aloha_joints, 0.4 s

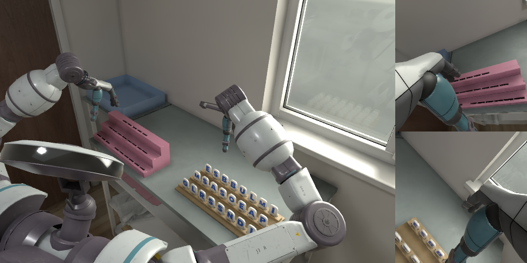R joints 125 48 -60 108 67 -97 52, 770 -197 1088, 0 0 -100, 100 0 0, 119, tips 21 -14 152, 30 130 154, 6 130 155. L joints 126 66 -53 115 78 -97 43, 680 344 1132, 0 0 -100, -100 0 0, 119, tips 22 14 152, 30 -130 154, 6 -128 155. Torso joints 280. Camera -183 -473 1738, 77 34 -53, 41 -91 1
[2.193, 1.157, -0.930, 2.001, 1.357, -1.699, 0.749, 1.00, 0.022, 0.014, 0.152, 0.030, -0.130, 0.154, 0.006, -0.128, 0.155, 2.185, 0.836, -1.053, 1.887, 1.164, -1.695, 0.912, 1.00, 0.021, -0.014, 0.152, 0.030, 0.130, 0.154, 0.006, 0.130, 0.155, 0.280]

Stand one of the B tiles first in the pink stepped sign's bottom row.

[2.193, 1.157, -0.930, 2.002, 1.357, -1.699, 0.749, 0.72, 0.022, 0.014, 0.152, 0.023, -0.130, 0.153, 0.008, -0.054, 0.097, 2.185, 0.837, -1.053, 1.888, 1.164, -1.694, 0.912, 1.00, 0.021, -0.014, 0.152, 0.030, 0.130, 0.154, 0.006, 0.130, 0.155, 0.280]
